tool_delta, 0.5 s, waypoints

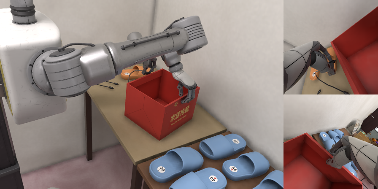R 264 656 997, 0 100 0, 82 0 -57, 4, tips 17 38 134, 26 60 136, 7 58 134, -12 55 132. L 95 664 1232, -2 100 2, -68 0 -73, 0, tips 18 -40 122, 20 -62 123, 7 -49 68, -11 -47 60. Base. Camera 1619, 5 55 84, 100 -9 0

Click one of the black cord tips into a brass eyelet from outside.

R500500500500500500496t501518493i498489496m500497499r500498499 L513504499499502497500t502479491i503521487m500500500r500501500 B500500500
